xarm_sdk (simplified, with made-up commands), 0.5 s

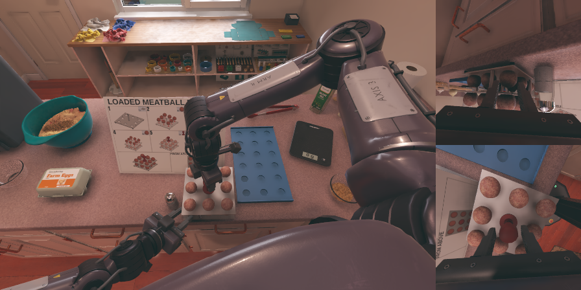R 397 -114 120, 0 0 -100, -100 -4 0, 46. L 348 -8 53, 43 -69 -58, 85 52 0, 34. Base. Head -23 53. Camera 124 -29 693, 55 -24 -80, -40 -92 0
right.set_servo_cartesian([397.4, -114.1, 120.4, 179.9, -0.2, -87.6])
right.set_gripper_position(358)
left.set_servo_cartesian([347.7, -7.6, 52.8, -179.9, 54.4, 121.7])
left.set_gripper_position(261)
base.move(0.0, 0.0, 0.0)
head.move(-23.5, 52.7)

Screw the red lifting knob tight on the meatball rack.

right.set_servo_cartesian([397.5, -113.3, 119.8, 179.7, -0.1, -27.6])
left.set_servo_cartesian([347.7, -7.5, 52.9, -179.9, 54.4, 121.8])
